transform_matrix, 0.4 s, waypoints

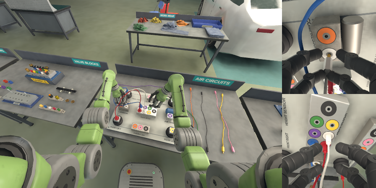R 533 -66 173, -5 46 -89, -100 -9 0, 19, tips 19 -17 147, 18 18 147, -18 18 147, -18 -18 147. L 579 163 112, -16 -29 -94, 94 -34 -6, 19, tips 18 17 147, 18 -18 147, -18 -12 147, -18 5 144. Base. Camera 110 3 809, 63 2 -78, 3 -100 0
right matrix: 0.080 -0.996 -0.048 0.533 -0.882 -0.093 0.463 -0.066 -0.465 0.005 -0.885 0.173; gripper: 0.019; thumb: 0.019 -0.017 0.147; index: 0.018 0.018 0.147; middle: -0.018 0.018 0.147; ring: -0.018 -0.018 0.147
left matrix: 0.299 0.940 -0.163 0.579 0.898 -0.335 -0.285 0.163 -0.323 -0.061 -0.944 0.112; gripper: 0.019; thumb: 0.018 0.017 0.147; index: 0.018 -0.018 0.147; middle: -0.018 -0.012 0.147; ring: -0.018 0.005 0.144
base: 0.000 0.000 0.000

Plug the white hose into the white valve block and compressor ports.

right matrix: 0.080 -0.996 -0.043 0.533 -0.878 -0.091 0.469 -0.065 -0.471 0.000 -0.882 0.173
left matrix: 0.300 0.940 -0.162 0.579 0.898 -0.335 -0.286 0.163 -0.323 -0.060 -0.944 0.104; gripper: 0.020; thumb: 0.018 0.018 0.147; middle: -0.018 0.002 0.141; ring: -0.018 -0.001 0.142
